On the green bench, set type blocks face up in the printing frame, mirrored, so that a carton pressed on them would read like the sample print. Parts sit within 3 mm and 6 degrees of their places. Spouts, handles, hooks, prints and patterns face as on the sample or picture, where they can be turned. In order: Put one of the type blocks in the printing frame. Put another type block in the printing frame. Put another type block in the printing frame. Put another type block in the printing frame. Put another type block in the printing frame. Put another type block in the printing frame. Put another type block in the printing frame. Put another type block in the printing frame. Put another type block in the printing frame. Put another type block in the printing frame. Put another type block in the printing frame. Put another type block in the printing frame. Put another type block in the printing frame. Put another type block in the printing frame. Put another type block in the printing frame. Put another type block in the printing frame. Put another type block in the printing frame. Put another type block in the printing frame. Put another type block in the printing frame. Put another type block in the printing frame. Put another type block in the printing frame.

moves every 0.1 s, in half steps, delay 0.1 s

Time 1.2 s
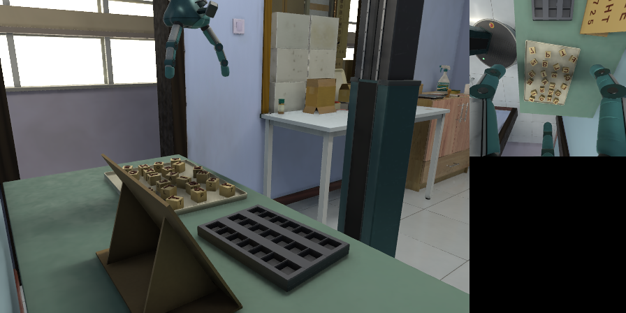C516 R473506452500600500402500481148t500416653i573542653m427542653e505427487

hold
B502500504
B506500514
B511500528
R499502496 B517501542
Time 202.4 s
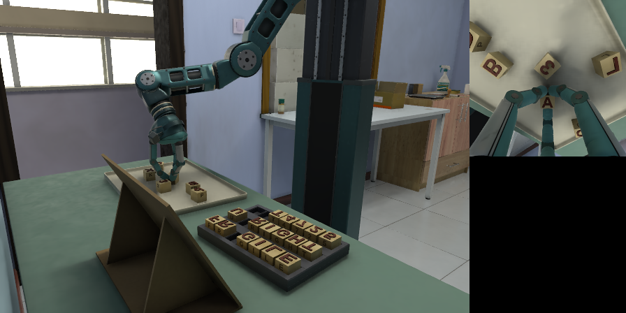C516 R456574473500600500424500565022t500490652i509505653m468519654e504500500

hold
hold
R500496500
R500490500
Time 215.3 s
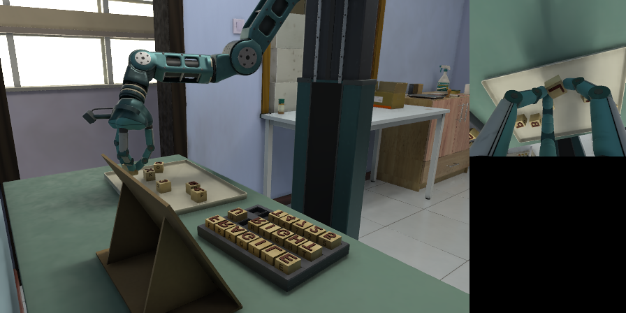C516 R438562454498600500511500599021t500491652i533519653m492505653e503498494

R531500466499412506500
R529498464499412506500
R531498464502412508500
R528498462502412510500
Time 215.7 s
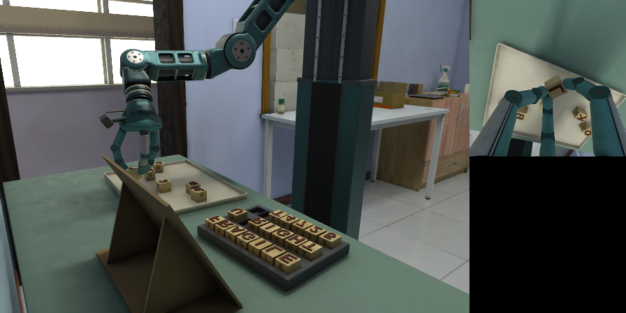C516 R444562447495600497451500587021t500491652i533519653m492505653e499494490

R530498462502412510500
R530498462502412510500
R532498462502412510500
R534498461504414509500
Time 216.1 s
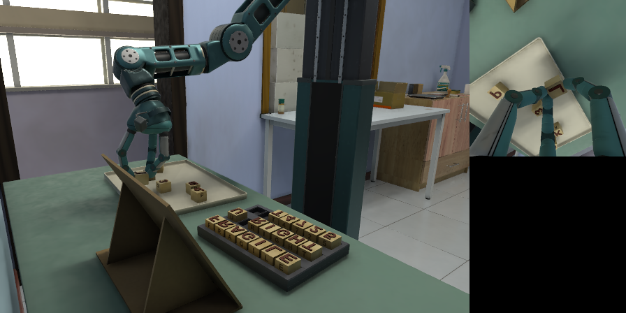C516 R450562439490599494409493542021t500491652i532519653m492505653e496489482

R533498459505414511500
R535498459507412511500
R535498459509412510500
R538498460508414508500
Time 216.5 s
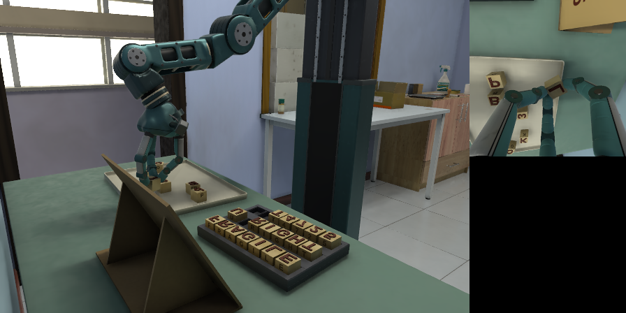C516 R457561431487599490403486481021t500491652i532519653m492505653e498485472

R542500461510414506500
R545500463512412505500
R547500464512414505500
R549502466511414504500
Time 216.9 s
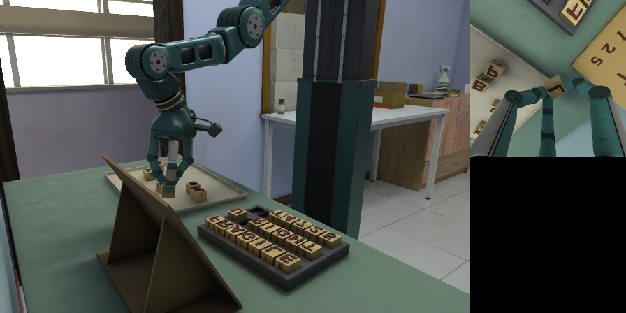C516 R465561423489599490433485427021t500491652i532519653m492505653e503482463

R555502471513412503500
R558502476513412501500
R563502481513414501500
R567502486512412499500
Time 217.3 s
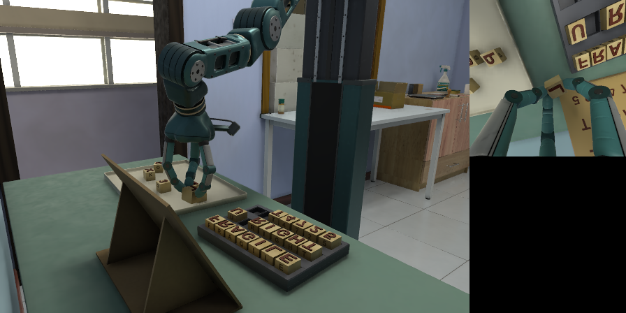C516 R476562417492599492488491401021t500491652i532519653m492505653e513484457

R568502492512412499500
R569502498510414500500
R573504503510414498500
R575510511508414498500
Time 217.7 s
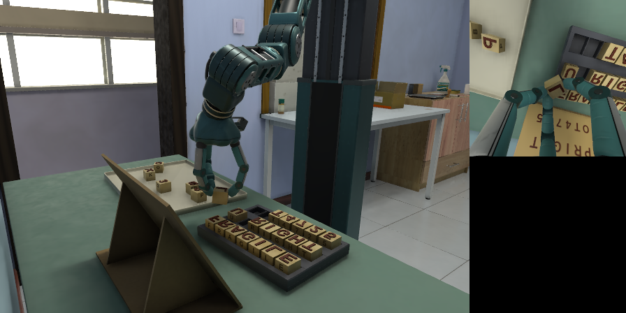C516 R490562415496600497548499412021t500491652i532519653m492505653e526493461

R569516514507418496500
R559516517505430497500
R544510512505446497500
R527506508504466499500
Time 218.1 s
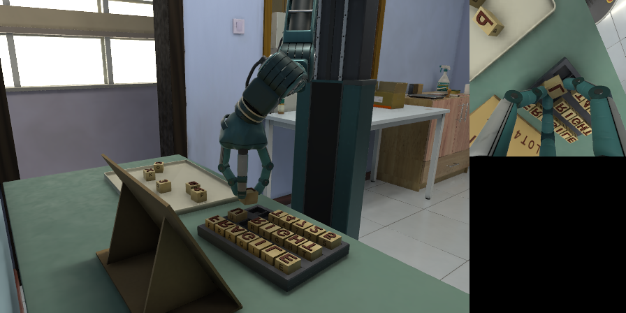C516 R504564418499600501588502452021t500491652i532519653m492505653e537503472

R513502503500482500500
R506502501500492498500
R502500500
hold
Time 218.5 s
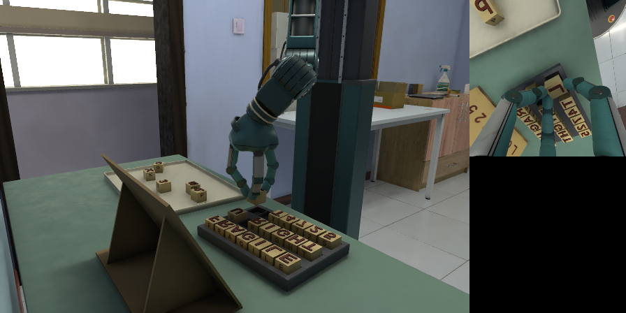C516 R508565419499600502595502468021t500491652i532519653m492505653e540505476

hold
hold
R500504500499502496500
R498510500496502493500
R498518500496502493500
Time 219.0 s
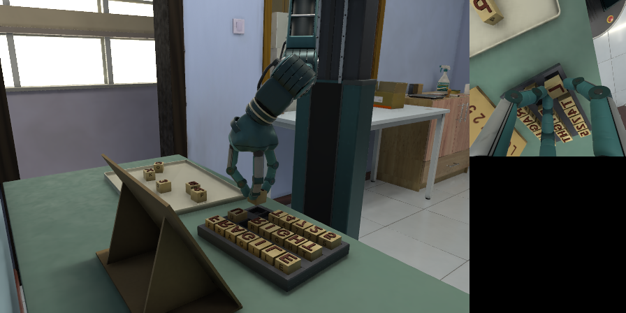C516 R508565419500600502595500468021t500491652i532519654m492505653e539505476

R499522502499502494500
R500522500
R500520500
R501518498
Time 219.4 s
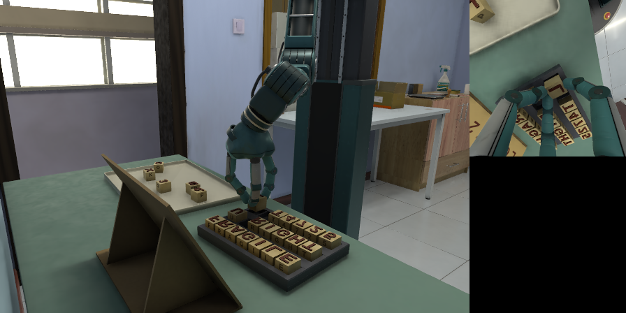C516 R508569419505600500594496466021t500491652i532519654m492505653e539505476

R500514500
R500508500
R500504500
R500502500
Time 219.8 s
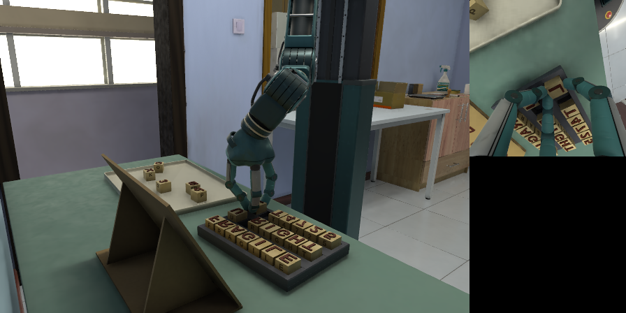C516 R508572419504600500594496466021t500491652i532519654m492505653e538504476

hold
hold
Rt500490500i506503500m494504500
Rt500492498i509505500
Rt500492498i510506500
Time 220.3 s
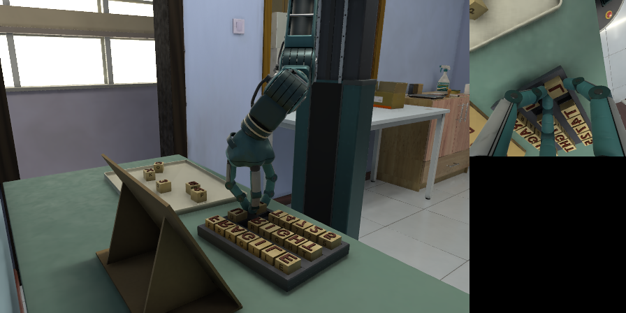C516 R508573419504600500594496466022t500490651i533519654m492505652e538504476

Rt500497500i506503500m495503500
Rt500500501i499499499m498501500
Rt500502502i496498499m500500501
Rm501499500
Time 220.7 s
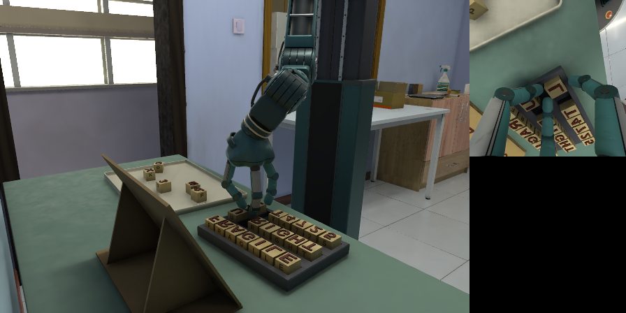C516 R508573419504600500594496466039t500482651i541524653m485509652e538504476

Rt500501501
hold
hold
R500496500
R500492500
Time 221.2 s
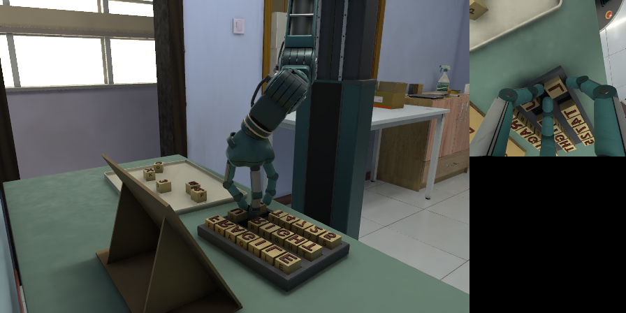C516 R508573419504600500594496466034t500484652i538522653m486508652e538504476

R499480502
R495472505500502500500
R483472516500510500500
R466478529500520502500
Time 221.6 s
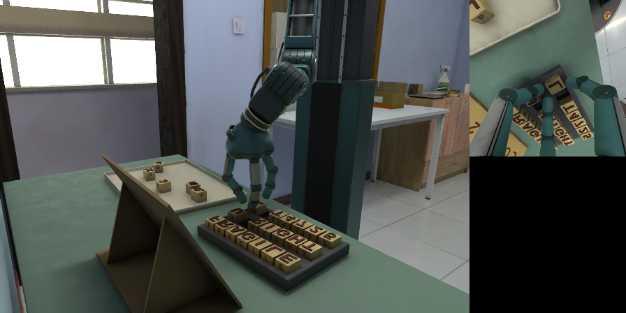C516 R507568419504600500594496465034t500484652i538522653m486508652e538505477

R444488548500532502500
R428500562501542504500
R419512573503548503500
R417516573503548503500
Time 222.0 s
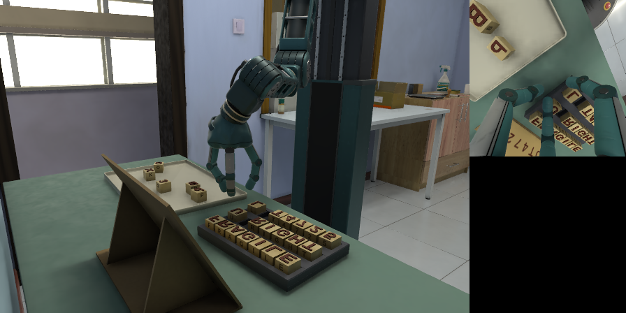C516 R495567430503600499583498444034t500484652i538522653m486508652e535506480

R427516565501542504500
R444510548501534504500
R466506531501522504500
R483502514500510502500
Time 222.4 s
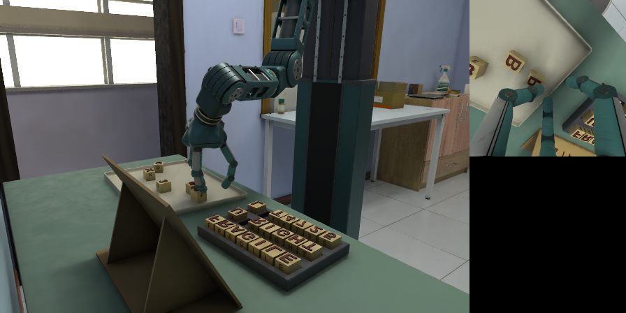C516 R482570442501600500564499423034t500484652i538522653m486508652e530506483

R493500506
hold
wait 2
Rt500489499i492496501
Ri494497502
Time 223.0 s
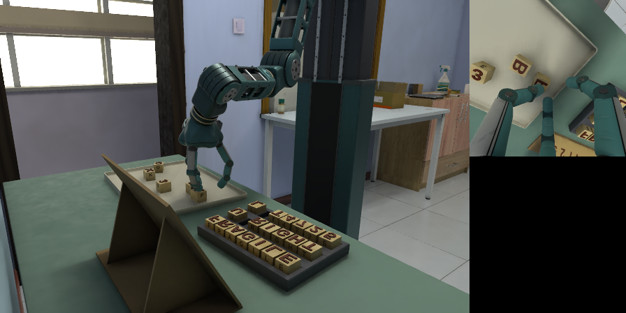C516 R480570443500600500562500422034t500484652i538522653m486508652e528506483

Rt500488500i494497502
Rt500485501i493496501
Rt500484501i491495500
R500500500500502500500i491495500
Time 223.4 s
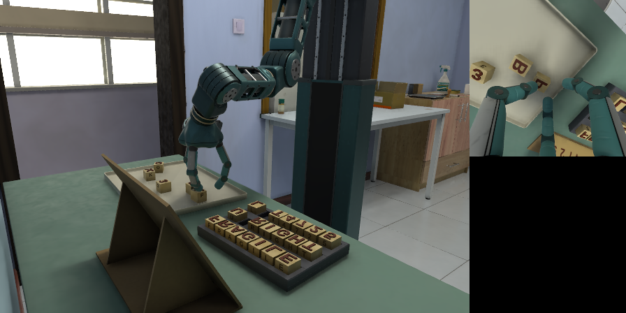C516 R480570443500600500562500422038t500470652i531518655m486508652e528506483

Ri491495499
Ri490494498
Ri491495498
hold
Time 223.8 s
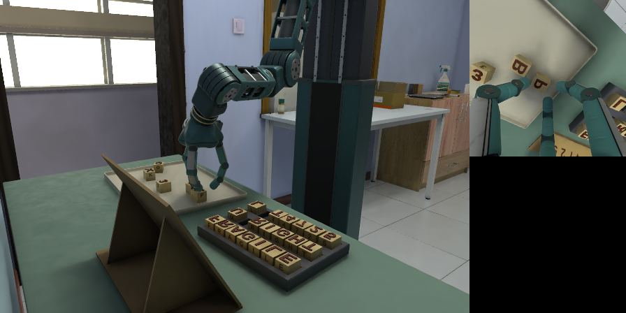C516 R480570443500600500562500421038t500458652i520512654m486508652e528506483

hold
R500506500
R502512500
R502518500
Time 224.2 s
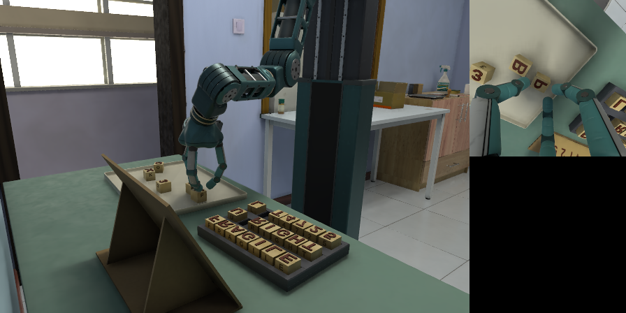C516 R480570443500600500562500421034t500457652i514508652m486508652e528506483

R500522500
R500518500
R500512500
R500506500
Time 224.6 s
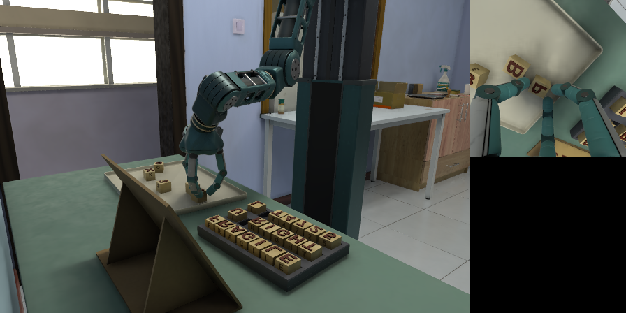C516 R480574443500600500562500421033t500457652i514508652m486508652e528505483

hold
hold
Rt500508500i495497500m505497500
hold
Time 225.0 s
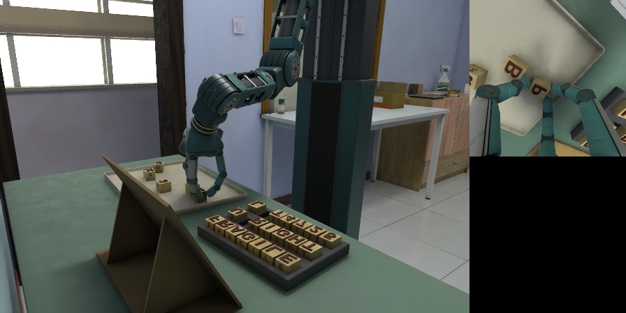C516 R480575443500600500562500421033t500458652i514508652m486508652e528505483

Ri495497500
Rt500504500i496498500m504498500
Rt500507499i494497499m505497499
Rt500509499i493496498m506496498
Rt500511497i492495496m507496496
Rt500513497i492495495m507496496
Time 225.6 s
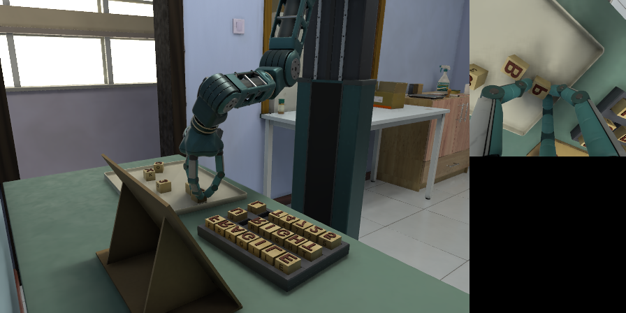C516 R480575443500600500562500421023t500463653i510506654m490506654e528505483

Rt500515495i494496495m507496495
hold
hold
hold
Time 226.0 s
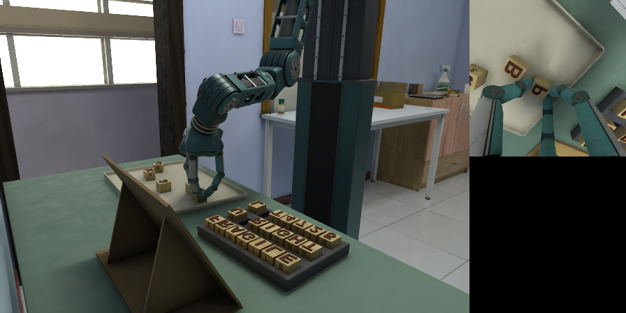C516 R480575443500600500562500421021t500463653i509505653m492505652e528505483

R500496500
R500488500
R500474500
R500462498500498500500
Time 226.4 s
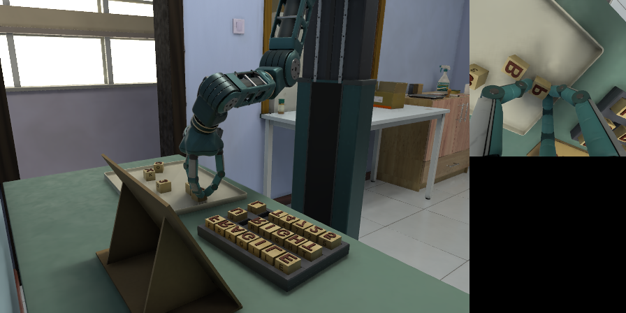C516 R480574443500600500562500421021t500463653i509505652m491505652e528505483

R503456495500494500500
R508456490500486500500
R520464479500470500500
R531474466500452500500
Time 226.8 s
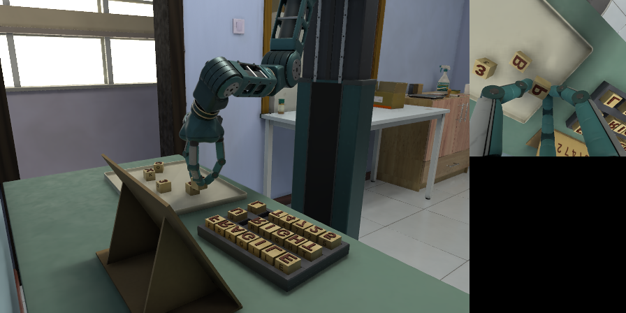C516 R481566442500600500565500424021t500463653i509505652m491505652e529506484

R540488453500434502500
R546496444500424502500
R550500441500418500500
R550500441500416500500
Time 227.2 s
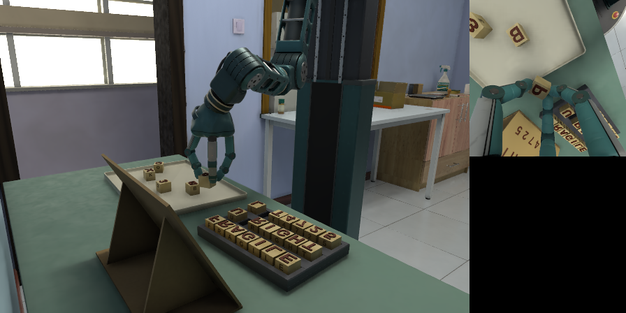C516 R489562433499600500591501458021t500463653i509505652m491505652e534507485

R550502441500416500500
R552504440500416500500
R550510443500418500500
R547512446498422500500
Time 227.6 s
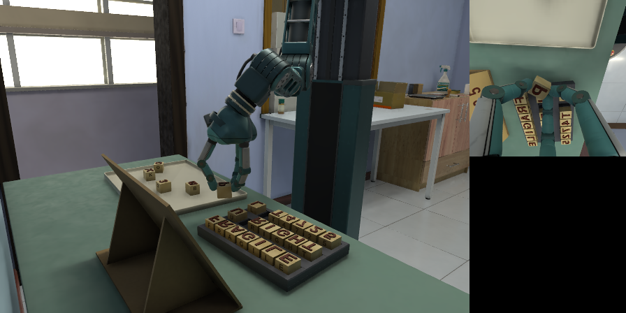C516 R499563421499600501599501516021t500463653i509505652m491505652e539508486

R540512453498432499500
R531510464498448499500
R519506477500468500500
R509502487500484500500
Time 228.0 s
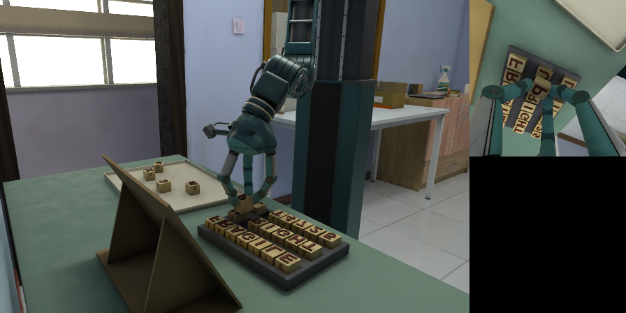C516 R507565411499600500580501560021t500463653i509505652m491505652e540508485

R503500495
R500500500498498499500
hold
R500500502
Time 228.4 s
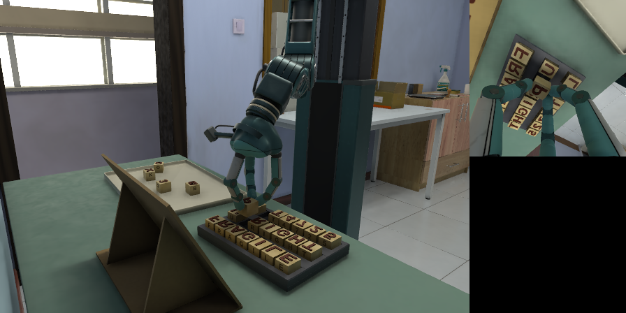C516 R509565409499600500575501566021t500463653i509505652m491505652e540508485

hold
hold
R500506500
R500512500
R499518502498500500500
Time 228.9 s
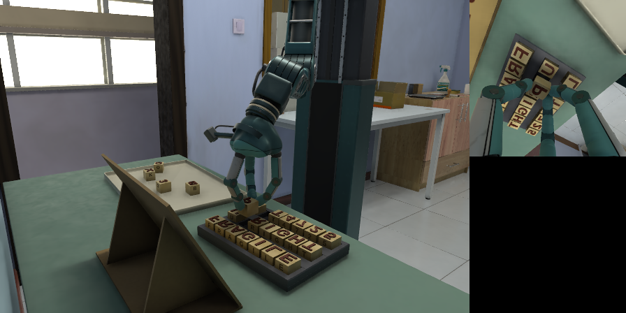C516 R509565409499600499575501566021t500463653i509505652m491505652e540508485

R498520500
R500522502
R500520500
R500518500
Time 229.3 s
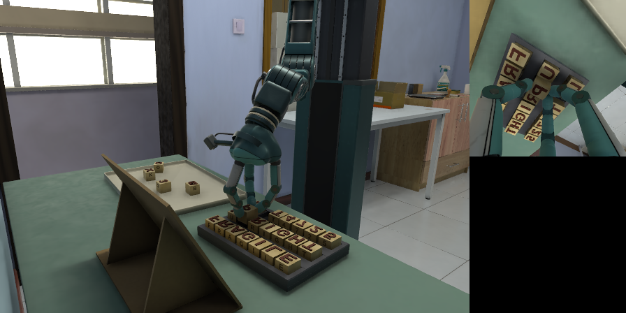C516 R509570410499600498575502566021t500463653i509505652m491505652e540508486

R500514498
R500510500
hold
hold
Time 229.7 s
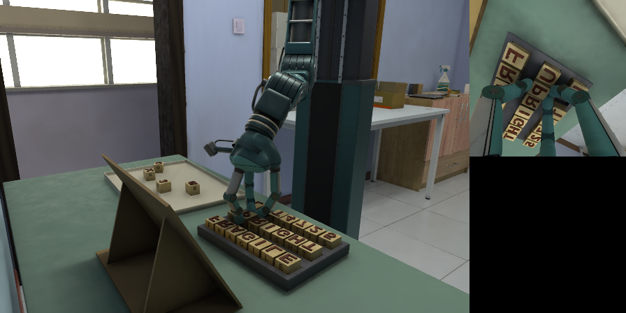C516 R509573410499600498575502566021t500463653i509505652m492505652e540508485

hold
Rt500488500i506504500m494504500
Rt500485499
R500500500t500485499i506504500m494504500
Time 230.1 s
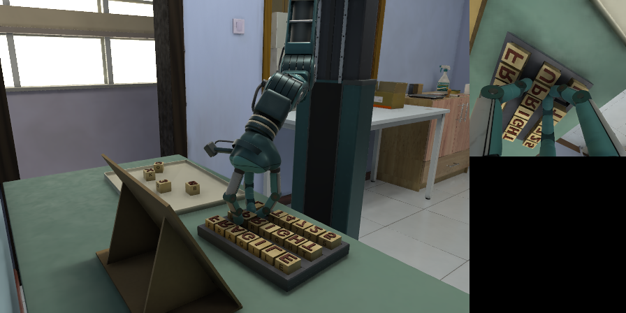C516 R509573410499600498575502566026t500459653i510506652m490506652e540508485

Rt500493499i505503500m495503500
Rt500504500i501501500m499501500
Rt500510501i499500501m501500501
Rt500513501
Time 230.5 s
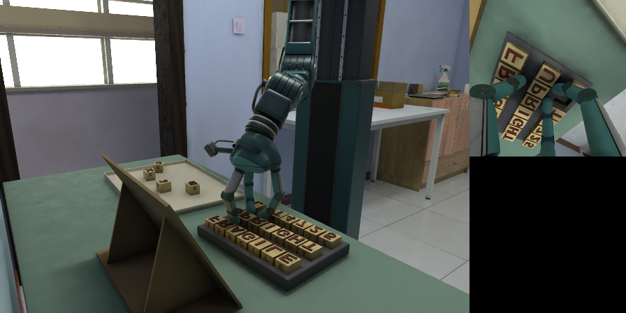C516 R509573410499600498575502566039t500452652i516509652m485509652e540508486

hold
hold
hold
hold
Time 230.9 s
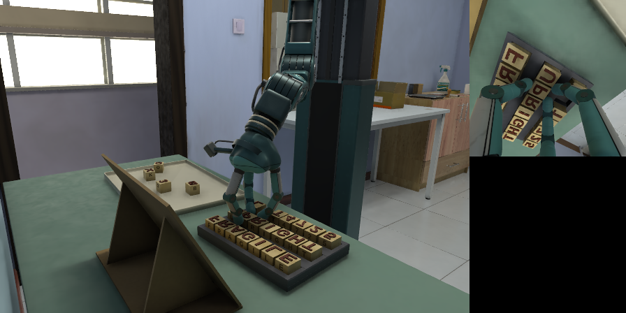C516 R508573410499600498575502566030t500462653i514508653m486508653e540508485

hold
R502498500
R502496500
R500496502
hold
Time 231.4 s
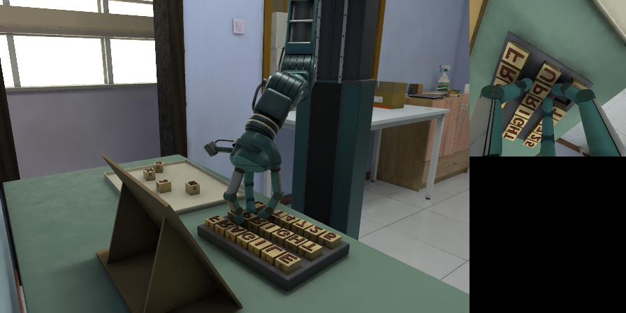C516 R509572409499600498575502566030t500462653i514508653m486508653e540508485

hold
hold
Rt500495500
Rt500490500
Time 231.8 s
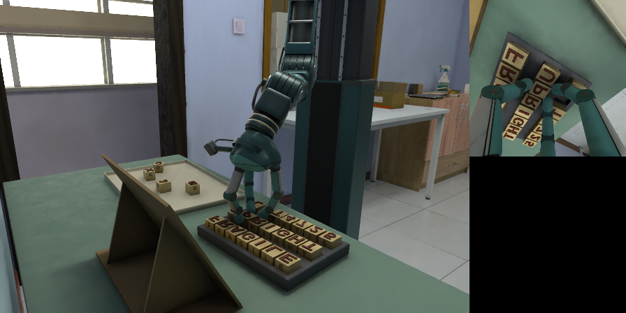C516 R509572410499600498575502566030t500462653i514508653m486508653e540508486

Rt500488500
Rt500496500
Rt500502500
Rt500505500
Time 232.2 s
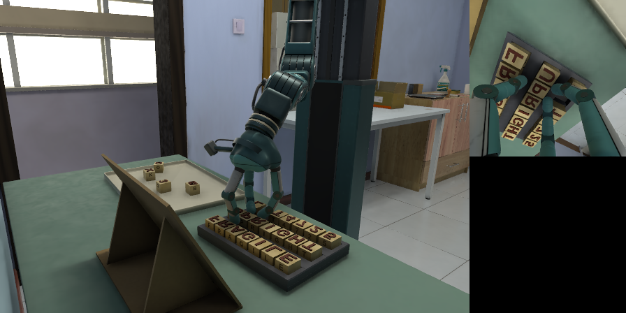C516 R509572410499600498575502566037t500453653i514508653m486508653e540508486

hold
hold
hold
R500496500
R500492500
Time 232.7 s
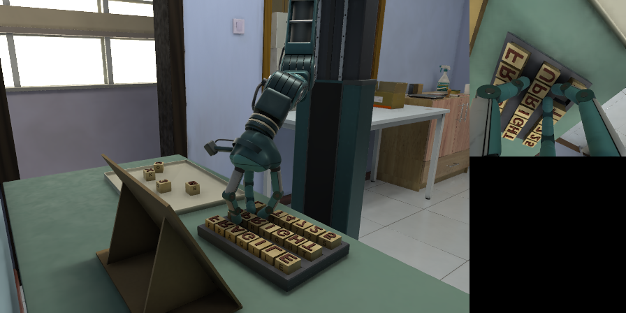C516 R509572410499600498575502566034t500457653i514508653m486508653e540508486

R498482500
R495474505500504498500
R486474518500514498500
R474480537500526500500
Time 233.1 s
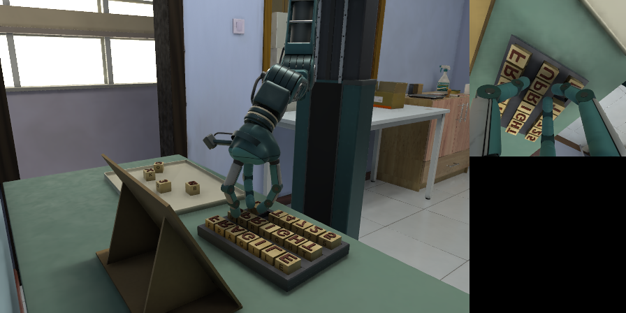C516 R508568410500600498576502565034t500457653i514508653m486508653e540508486

R457488560500542500500
R442496577501556498500
R432500588501564498500
R430500593502568500500
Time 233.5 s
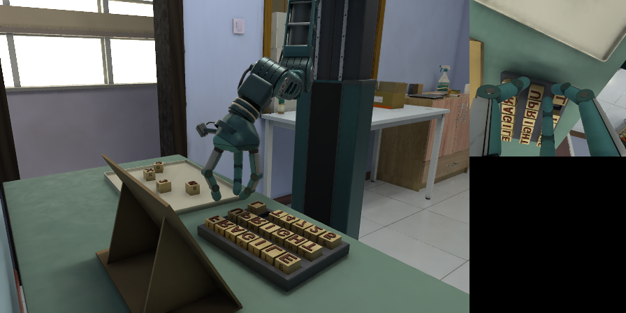C516 R498566423500600498593500537034t500457653i514508653m486508653e540510491

R430500595502568500500
R430500595502570500500
R428500595502570500500
R428500595502570500500
